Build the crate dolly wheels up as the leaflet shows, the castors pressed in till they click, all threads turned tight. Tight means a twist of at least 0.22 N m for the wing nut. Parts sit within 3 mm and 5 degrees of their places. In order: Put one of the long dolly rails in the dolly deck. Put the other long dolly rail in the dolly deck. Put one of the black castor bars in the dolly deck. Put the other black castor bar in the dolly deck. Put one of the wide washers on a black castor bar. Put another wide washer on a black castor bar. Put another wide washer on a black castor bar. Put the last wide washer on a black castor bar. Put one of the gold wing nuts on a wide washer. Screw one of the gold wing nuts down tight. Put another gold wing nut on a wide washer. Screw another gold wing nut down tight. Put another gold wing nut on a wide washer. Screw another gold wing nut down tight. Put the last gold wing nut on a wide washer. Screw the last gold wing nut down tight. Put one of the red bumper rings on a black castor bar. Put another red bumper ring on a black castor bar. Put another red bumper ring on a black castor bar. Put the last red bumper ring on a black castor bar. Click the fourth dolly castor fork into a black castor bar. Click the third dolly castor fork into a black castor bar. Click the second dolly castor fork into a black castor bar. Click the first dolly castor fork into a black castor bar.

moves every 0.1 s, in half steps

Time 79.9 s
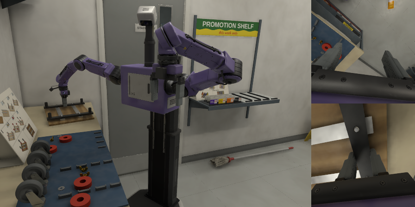C515 R313627675500600500449500586034e372534627 L510549434500600500580500440094e577525474

R502506499
R502504499
hold
R500500500500500500514
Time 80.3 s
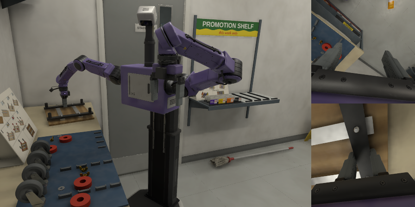C515 R313628675500600500449500586036e372535628 L510549434500600500580500440094e577525474

R500500500
hold
hold
R501498502
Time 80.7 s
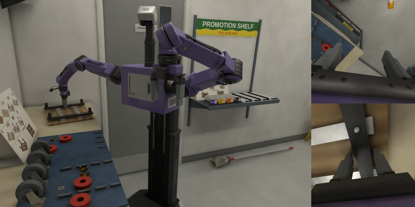C515 R313628675500600500449500586048e372535628 L510549434500600500580500440094e577525474

R501484502
R503466497
R506448482500496500500
R513438462500492500500
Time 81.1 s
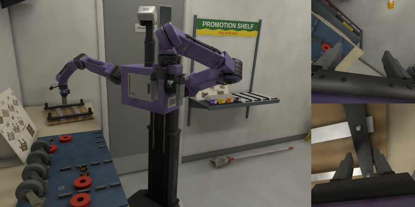C515 R314623674500600500449500586048e372532626 L510549434500600500580500440094e577525474

R525440429500486500500
R535446400500480500490
R545456371500474500500
R551464353500468497500
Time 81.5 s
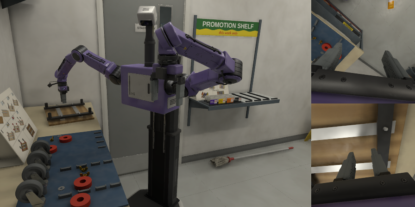C515 R319615658499600500440499580038e374518615 L510549434500600500580500440094e577525474

R555474342500464497500
R558482340500460497500
R559488337499458498500
R560492336499456498500
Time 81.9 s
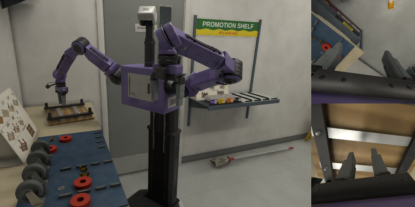C515 R328612633499600500424499565038e382505599 L510549434500600500580500440094e577525474

R560494336499454498500
R560498336500454497500
R557500335499452498500e563470419
R557502335499452498500e562476421
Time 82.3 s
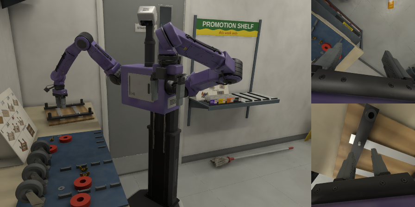C515 R337611607499600500410499544038e392498586 L510549434500600500580500440094e577525474

R557502335499452498500e562480427
R557502335499454498500e562484434
R557504335499456498500
R557506335499458498500
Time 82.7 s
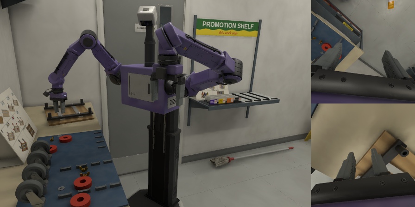C515 R345611582499600500402499521038e402495574 L510549434500600500580500440094e577525474

R557510335499458498500
R559512337499462498500
R557516341499466498500
R553520352499470498500
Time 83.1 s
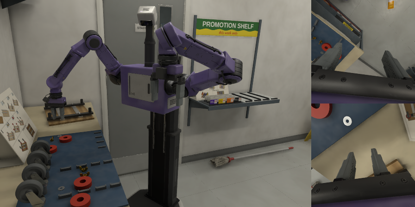C515 R354613556500600501400500500038e411496564 L510549434500600500580500440094e577525474

R544526377499476498500
R536532404499482498500
R522536438
R512536467
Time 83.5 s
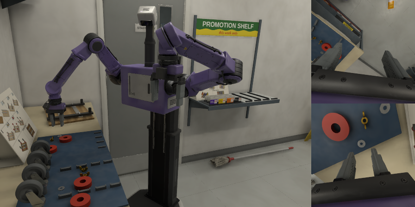C515 R359618542500600501400500491038e414500557 L510549434500600500580500440094e577525474

R506528488
hold
hold
hold
R500500500
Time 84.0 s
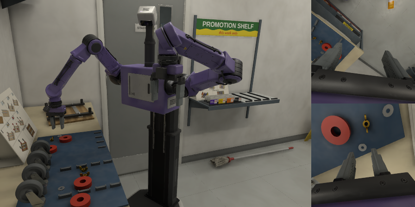C515 R360620541500600500400500490038e413502556 L510549434500600500580500440094e577525474

hold
hold
hold
R498502501
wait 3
R501516502
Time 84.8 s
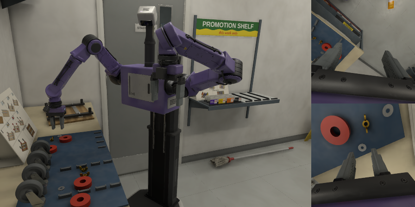C515 R360621541500600500400500491038e412502556 L510549434500600500580500440094e577525474

R504532502
R504550502
R503558500
R501554502
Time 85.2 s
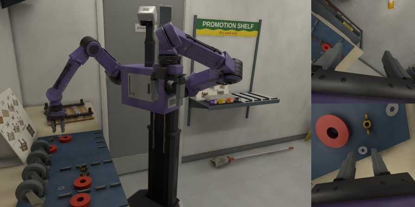C515 R360627541500600500400500491038e409506555 L510549434500600500580500440094e577525474

R501542502
R500526500
R500516500
hold
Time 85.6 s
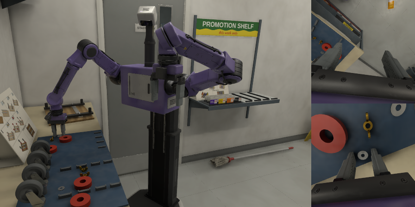C515 R360633541500600500400500491038e406509554 L510549434500600500580500440094e577525474

R500506500
hold
hold
hold
R500504500500498500483
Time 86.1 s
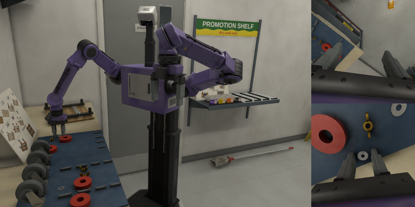C515 R360633541500600500400500491038e406509554 L510549434500600500580500440094e577525474

hold
R500500500500500500500
hold
hold
